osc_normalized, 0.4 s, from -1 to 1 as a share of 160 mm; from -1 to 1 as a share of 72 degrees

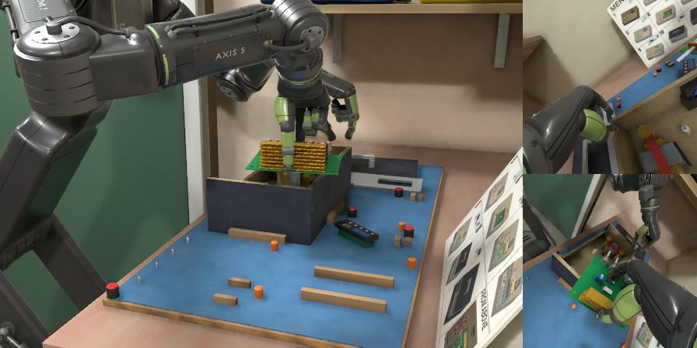R 437 -221 161, 0 -4 -100, -1 100 -4, 67, tips 15 6 124, 24 88 126, 6 87 125, -10 43 56, -22 42 51. L 504 38 137, 18 -3 -98, -97 17 -18, 8, tips 15 -31 124, 16 -64 125, 6 -44 74, -10 -40 66, -21 -39 60. Base. Camera 532 -1081 390, -16 94 -29, 99 16 -1

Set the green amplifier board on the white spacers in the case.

[-0.056, 0.158, -0.007, 0.001, 0.001, 0.231, -0.08, 0.000, 0.000, 0.000, 0.000, 0.000, 0.000, 0.000, 0.000, 0.000, 0.000, 0.000, 0.000, 0.000, 0.000, 0.000, 0.000, 0.000, 0.000, 0.000, 0.000, 0.000, 0.84, 0.000, 0.000, 0.000, 0.000, 0.000, 0.000, 0.000, 0.000, 0.000, 0.000, 0.000, 0.000, 0.000, 0.000, 0.000, 0.000, 0.000, 0.000]
